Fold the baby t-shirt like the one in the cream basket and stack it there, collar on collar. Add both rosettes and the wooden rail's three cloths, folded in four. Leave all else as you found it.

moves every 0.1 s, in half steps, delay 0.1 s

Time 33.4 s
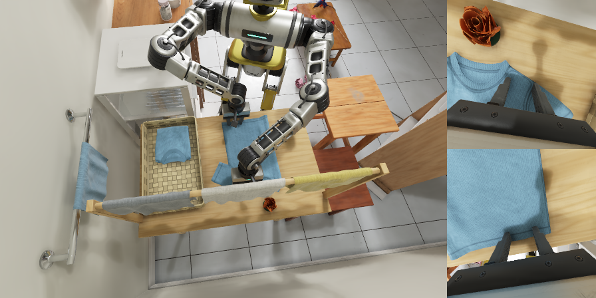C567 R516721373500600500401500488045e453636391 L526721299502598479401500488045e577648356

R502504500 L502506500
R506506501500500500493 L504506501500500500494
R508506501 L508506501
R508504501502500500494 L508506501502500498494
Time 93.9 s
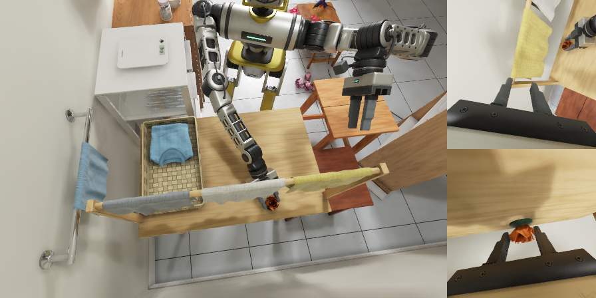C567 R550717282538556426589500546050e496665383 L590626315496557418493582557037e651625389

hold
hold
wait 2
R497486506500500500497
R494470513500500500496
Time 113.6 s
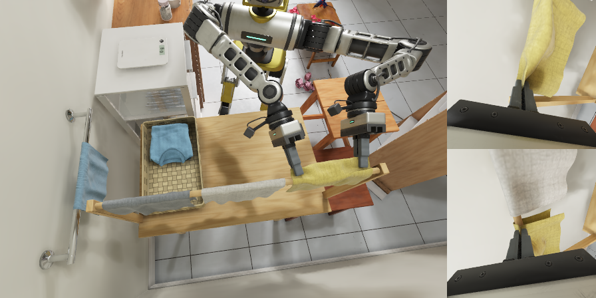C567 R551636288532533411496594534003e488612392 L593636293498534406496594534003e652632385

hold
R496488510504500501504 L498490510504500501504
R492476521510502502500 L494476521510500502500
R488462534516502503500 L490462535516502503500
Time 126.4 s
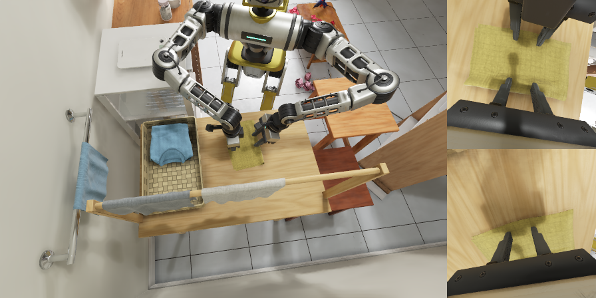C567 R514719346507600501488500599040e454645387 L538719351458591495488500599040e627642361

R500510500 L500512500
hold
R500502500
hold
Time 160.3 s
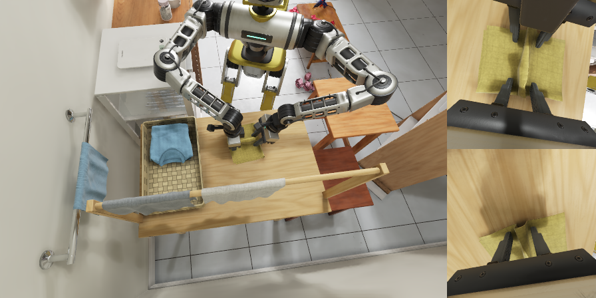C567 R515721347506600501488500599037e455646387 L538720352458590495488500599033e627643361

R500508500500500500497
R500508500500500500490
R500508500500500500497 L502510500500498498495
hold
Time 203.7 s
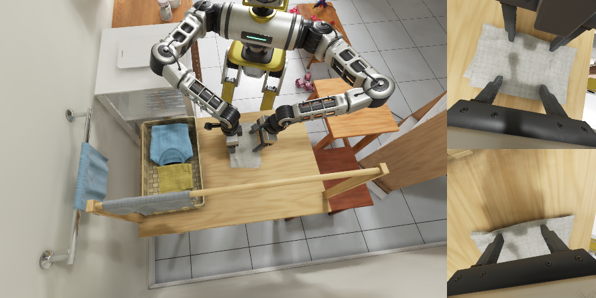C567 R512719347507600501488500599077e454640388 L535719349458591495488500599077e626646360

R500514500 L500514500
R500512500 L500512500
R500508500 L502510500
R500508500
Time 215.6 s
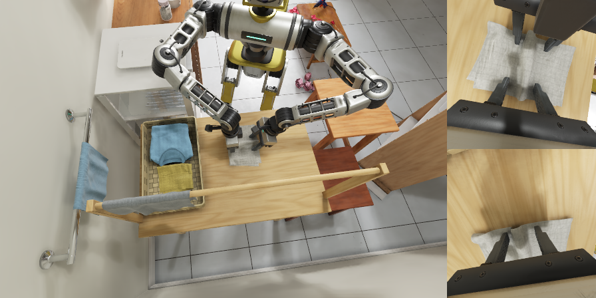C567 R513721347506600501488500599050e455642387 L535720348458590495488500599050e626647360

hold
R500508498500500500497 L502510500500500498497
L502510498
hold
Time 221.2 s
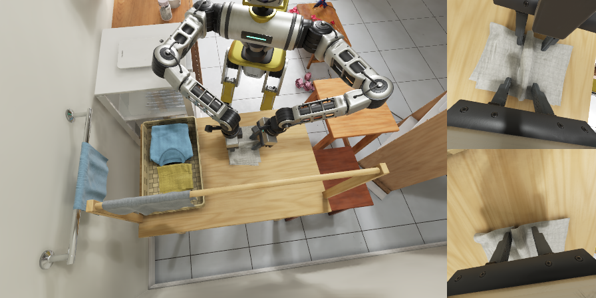C567 R513721346507600501488500599042e455642387 L535720348457590495488500599043e626647360

L503510496
hold
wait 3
L502510498500498498500
hold
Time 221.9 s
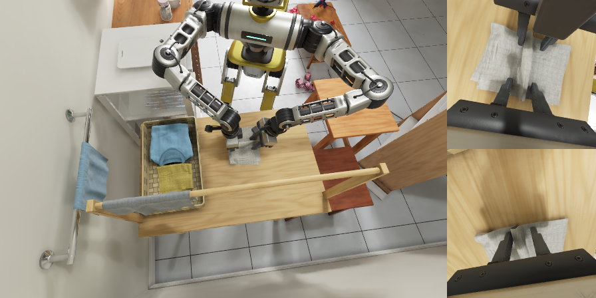C567 R513721346507600500488500599037e455642387 L535720348457590495488500599038e626647360

hold
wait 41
R498508498500498500495 L504510499500500498495
hold
R500508498 L503510496
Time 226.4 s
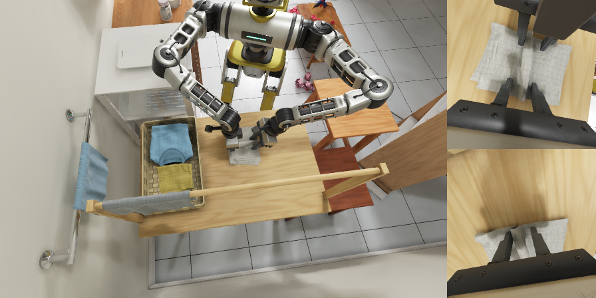C567 R513721346507600500488500599032e455642387 L535720348457590495488500599036e626647360

L502510498502500498497
hold
hold
hold
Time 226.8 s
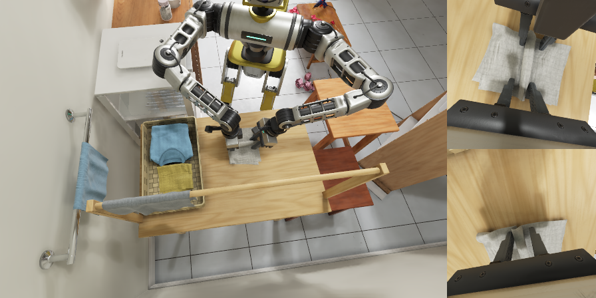C567 R513721346507600501487500599032e455643387 L535720347457590495488500599030e626647360

L502510498500500498500
hold
L502510500500500498503
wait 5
L502510500502500498497
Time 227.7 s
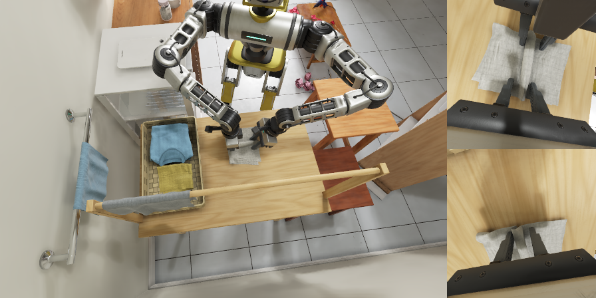C567 R513721346507600501487500599032e455642387 L535720347457590495488500599033e626647360

hold
hold
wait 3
L502510500500500498503
hold
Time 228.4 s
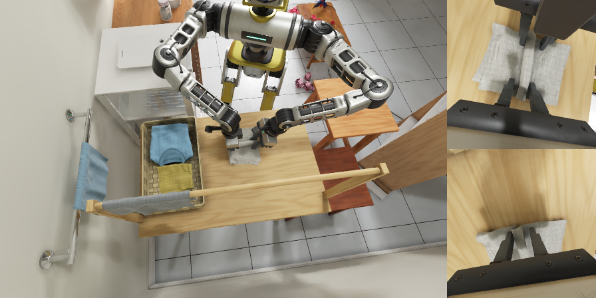C567 R513721346507600501487500599032e455642387 L535720347457590495488500599030e626647360

hold
L502510500502500498497
hold
hold
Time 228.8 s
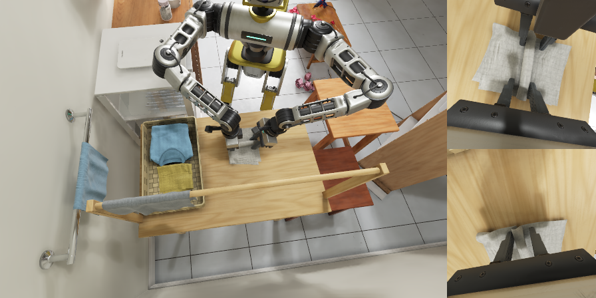C567 R513721346507600501487500599032e455642387 L535720347457590495488500599030e626647360

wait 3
L502510500500500498503
hold
L502510500502500498497
hold
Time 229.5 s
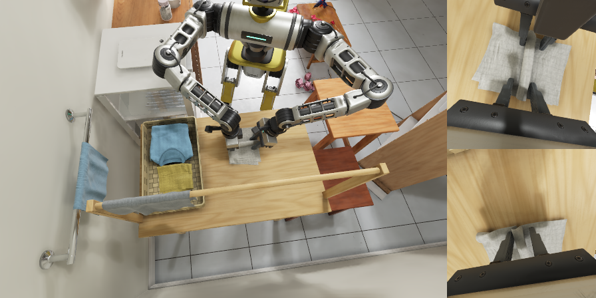C567 R513721346507600501487500599032e455642387 L535720347457590495488500599031e626647360

hold
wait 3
L502510500500500498503
hold
hold
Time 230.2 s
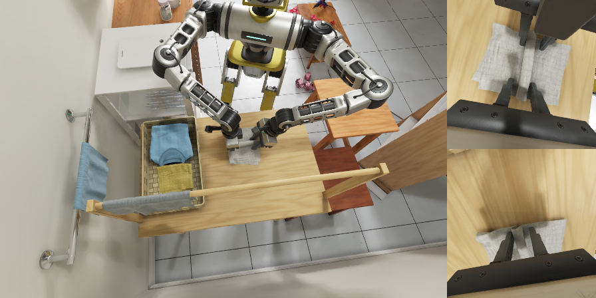C567 R513721346507600501487500599032e455642387 L535720347457590495488500599033e626647360

L502510500502500498497
hold
hold
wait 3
L502510500500500498503
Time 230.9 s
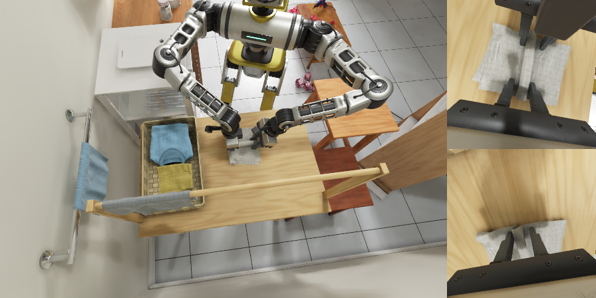C567 R513721346507600501487500599032e455642387 L535720347457590495488500599030e626647360

hold
L504510501500500498497
R500508498500500498495 L502510500502500498494
hold
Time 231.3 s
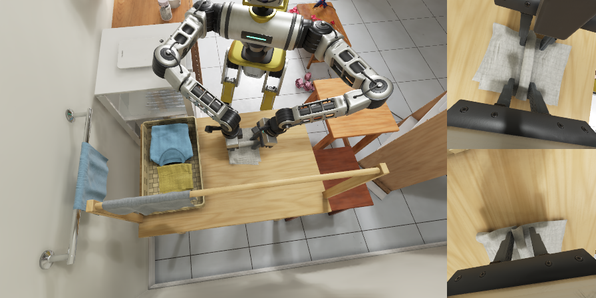C567 R513721346507600501487500599032e455642387 L535720347458590495488500599027e626647360

hold
R500508498500500500497
hold
hold
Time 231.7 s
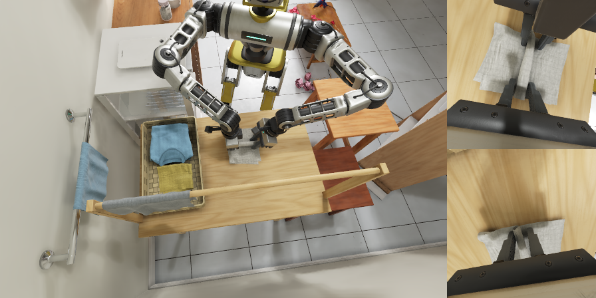C567 R513721346507600501487500599025e455643387 L535720347458590495488500599027e626647360

R500508500500500500497 L502510498500500498495
hold
hold
L502510500502500500497
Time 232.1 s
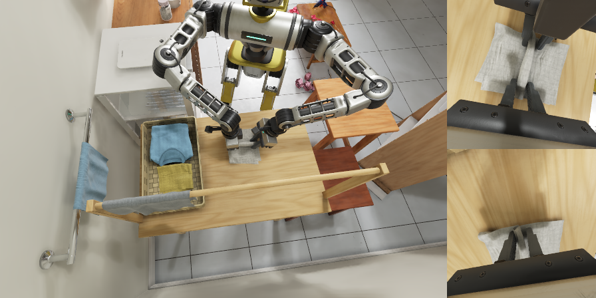C567 R513721346507600500487501599022e455643387 L535720347458590495488500599023e626647360

hold
L502510500500500498500
hold
hold
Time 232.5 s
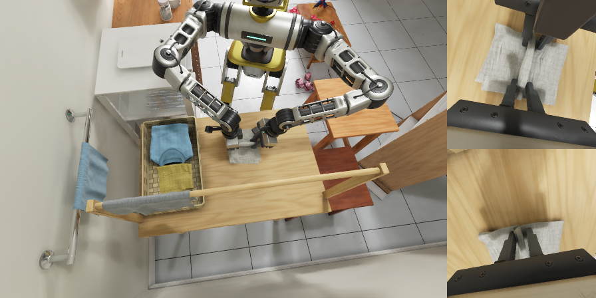C567 R513721346507600500487501599022e455643387 L535720347457590495488500599020e626647360

R500506498500500500490 L502510500502500498492
R500506498500500500490 L502508500502500498490
R500504500500500500494 L502508500500500498493
R498504500500500500494 L502508500500500498494
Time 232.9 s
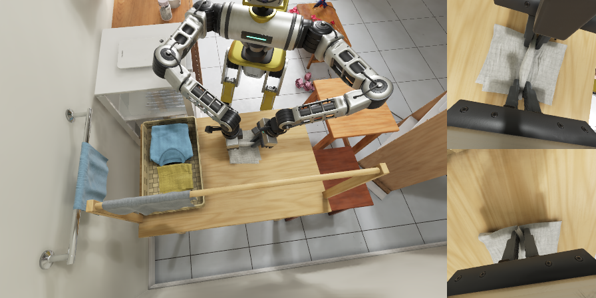C567 R513721345507600500487501599012e456643387 L535720347457590495488500599005e626647360

R498506500
hold
hold
L502508498500500498490
hold
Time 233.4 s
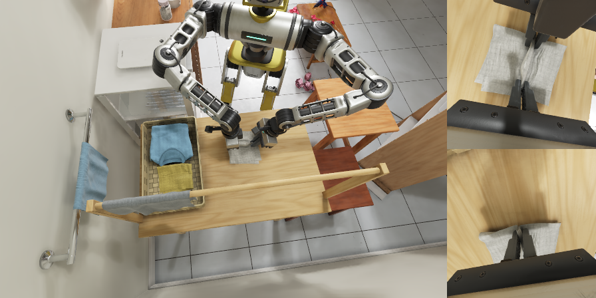C567 R513721345507600500487501599008e455642387 L535720347458590495488500599005e626647360

hold
R500494500 L502494498
R500478498498500500500 L502478498498500498500
R499458496494500499500 L501458496494500499500e503470505
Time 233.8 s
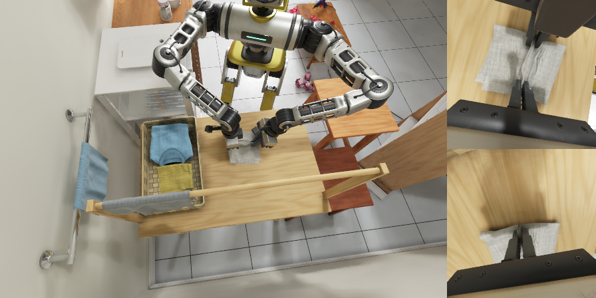C567 R513720345507600500487501599006e455642387 L536719347458591495488500599004e626647360

R499442494490500498500 L499444494490498500500e507464507
R500434488488500500500 L500436488488500500500
R499434482486500500500 L499434482486500502500
R498436475486500500500 L500436478484500501500
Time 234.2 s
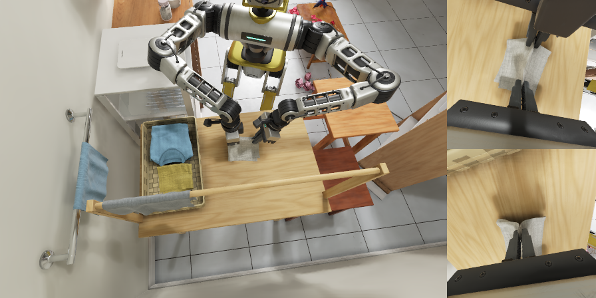C567 R513707343507599492487509599005e453636389 L535707345458590488488508599004e628641361

R497440473484502499500e498464510 L499438473484500501500
R493444472484502501500 L495444473484500501500
R488448474484500501500 L488448474483502503500
R476450474484500501500 L476450474483502503500
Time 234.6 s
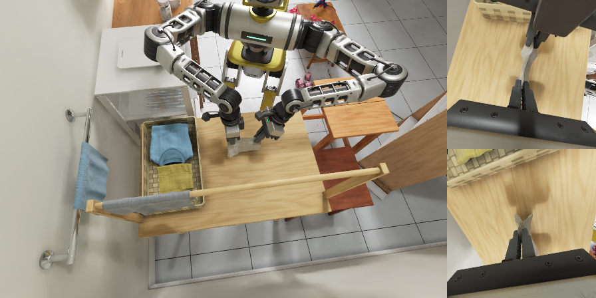C567 R512694338507598481488520597005e452628392 L535694339457587477488520597004e629635363

R464450471484500499500 L464450473484502501500
R452454471486500500500 L454454474484500501500
R446460470486500502500 L446458470485500503500
R443466468484502501500 L442464470485502503500e451476487
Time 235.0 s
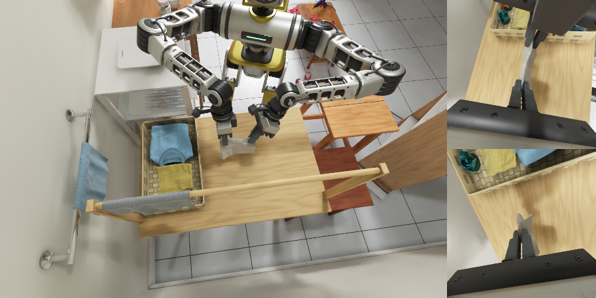C567 R504684332507595470488531594005e447625396 L526684334455583467489531594004e623631361

R441474467484502499500 L442472470483502503500
R443484468486500502500 L445484468483502503500
R447494466487500502500 L447494468485502503500
R445500466487502502500 L447500468486502502500
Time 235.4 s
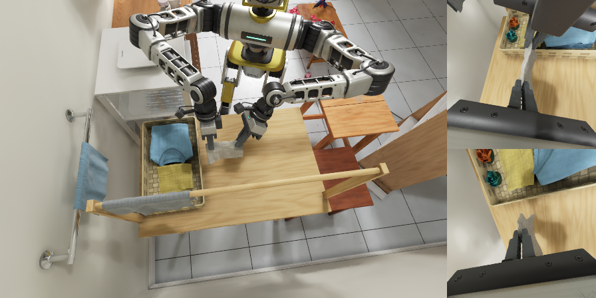C567 R491679324507591459488542590005e441625401 L514679327453578459489541591004e612627358

R443500466488502500500 L445500466486500502500
R441500463486502500500e481506513 L443500464487500502500
R441500463486502502500e484508511 L441500463487502502500
R441500463487502502500e484514509 L441502465487502502500
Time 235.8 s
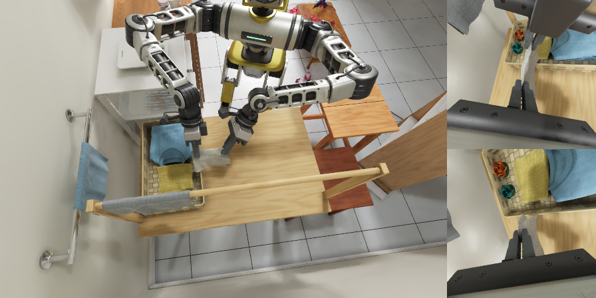C567 R479679317506587450490550586005e437627404 L502678319452574452490549587004e601628356

R441500465488502500500e484516507 L443502466486502502500
R443500464487502502500 L443502466486502502500
R443500466487502502500 L445502466487502502500
R447504468488502500500 L447502466487502502500
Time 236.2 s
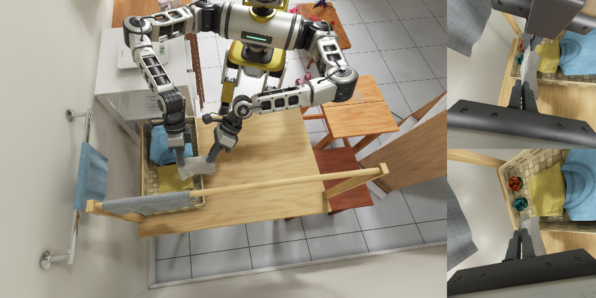C567 R467679309504582443490557581005e433630405 L489678312450568446490557581004e588630355

R449506469486500500500 L449506469487502502500
R453516469487500502500 L452518471487502502500
R452528471488502500500 L454530472488502500500e446524507
R454538474488502500500 L454540472488500500500e445528511
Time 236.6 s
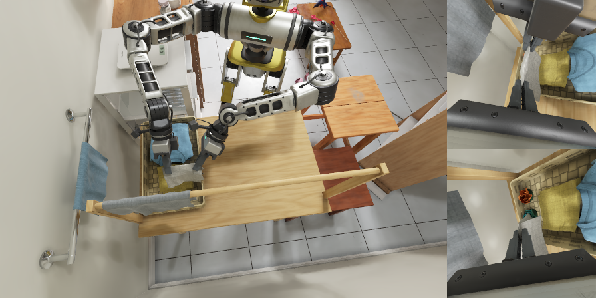C567 R456681302504576436490565576005e431634406 L478681305449563442491564577004e577635355

R455542476488502500500 L458544474488500500500
R465536480490502500500 L467538480490500500500
R476524486494500501500 L476526484492500501500
R487510492 L487514492
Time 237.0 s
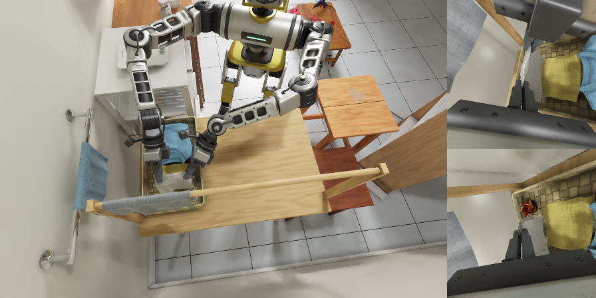C567 R448690297504571430491570571005e430641406 L470689301449558437491569571004e566641357

R496502497498500500500
R500500500
hold
hold
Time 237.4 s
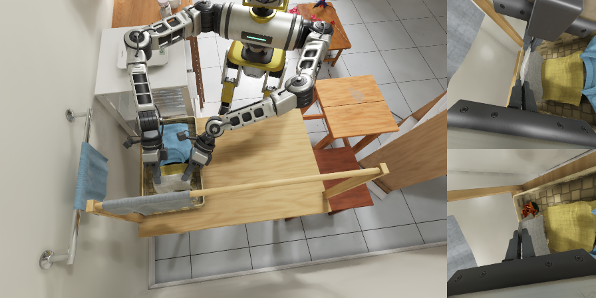C567 R446690297504570429491571570005e430642406 L469690300449558436491570571004e564643358

hold
hold
hold
hold
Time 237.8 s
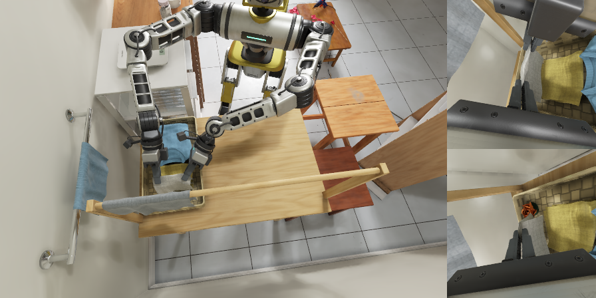C567 R446690297504570429491571570005e430642406 L469690300449558436491570571004e564643358

hold
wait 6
R498506498 L501506496498500500500
R499512494498500500500 L499512494496500499500
R500520490496500499500 L499520492494502499500
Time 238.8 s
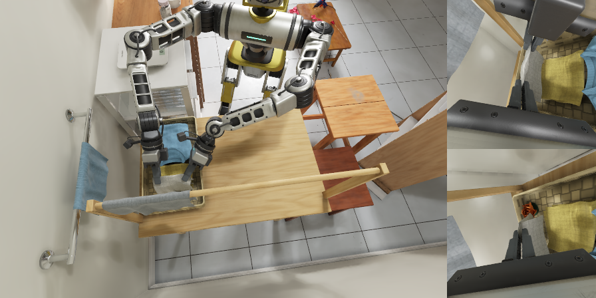C567 R446691297504570429491571570005e430642406 L469691299449557436491571570004e563643358

R498524489494500499500 L499524492
R499528496 L499528496496500499500
R497530504 L497528504
R496526511 L496526511500500500500
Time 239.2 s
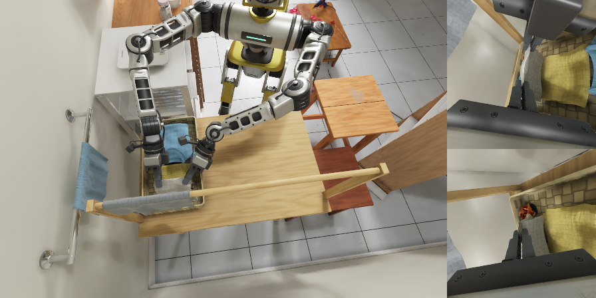C567 R446697295504568427492573568005e430646405 L468696298449556434492573568004e562647358

R497522518504500501500 L497522518504500501500
R496516526508500501500 L496516526508498499500
R494512532512500502500 L497512530510498500500
R494510533512500502500 L494510533512500500500
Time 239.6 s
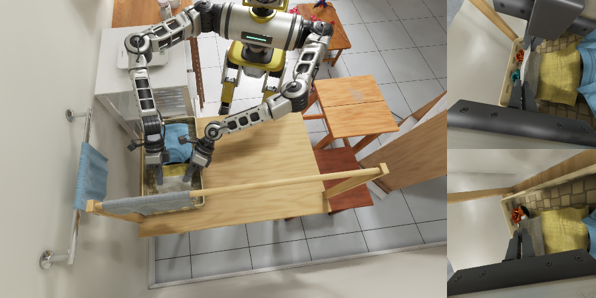C567 R445701300504571430491570570005e428647407 L468700302449558436491570571004e562649358

R495512530512500502500 L497510530512498500500e500490502
R496512524514500502500e500488500 L496512526514498498500
R497512520518500501500 L496514522517498497500
R497514516520500501500 L499516516521496498500
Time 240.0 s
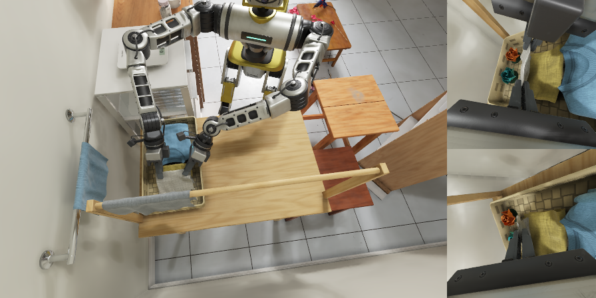C567 R444703306503578437490563577005e427645409 L467703309450565442491562578004e561648359

R500518514520500501500 L498518514521496498500
R498518510520500503500 L496516510521496498500
R499518508520500503500 L498518510521496498500
R499518504520500501500 L499518504521498498500
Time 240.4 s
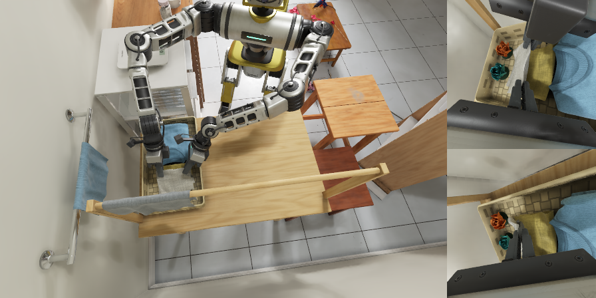C567 R444707308501586449489550586005e429644406 L466706311453574451489550586004e559650360

R498518502522500502500 L500518502521498498500
R498518500522500502500 L498518500521498498500
R500518500520500501500 L498518500521498498500
R500514500516500501500 L500516500519498497500
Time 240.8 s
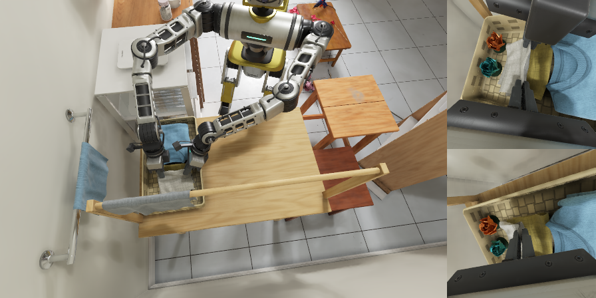C567 R443711309500593464489536593005e435646400 L466710311455581463489536593004e556654362

R500510500512500500500 L500510500513498498500
L500504502
L500502500
hold
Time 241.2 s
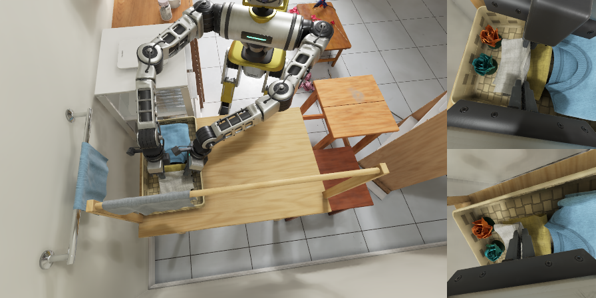C567 R444713309500596471488529595005e440648396 L466712312457584469488529595004e552657364

hold
hold
R499498504500500500505 L499498504502500500510
R499498506500500500515 L499498506500500500516
R499498506 L499496506500500500500
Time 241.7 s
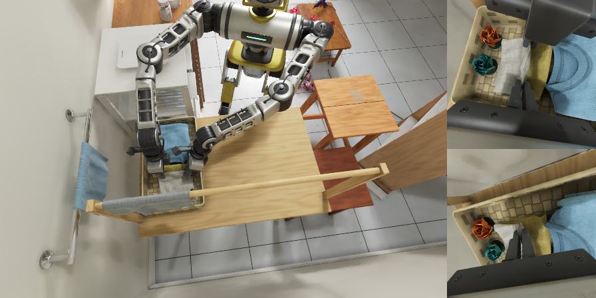C567 R444713309500596470488529595010e439648396 L466712312457585469488529595014e552657364

R499496506500500500508 L499496506500500500508
R498490510 L501490508
R498482512500500500507 L500482510500500500507
R498470510 L500472512
